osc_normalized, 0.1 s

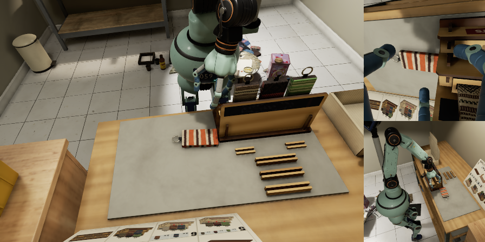R 346 -43 132, 11 -24 -97, 60 79 -12, 89, tips 0 -53 147, 46 27 146, -45 26 146. Base. Camera 845 -143 612, -65 -1 -76, 9 99 -8

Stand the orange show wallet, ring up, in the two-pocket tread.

[0.068, -0.125, -0.066, -0.037, 0.092, 0.151, -0.27, 0.000, 0.000, 0.000, 0.000, 0.000, 0.000, 0.000, 0.000, 0.000, 0.000, 0.000, 0.000]
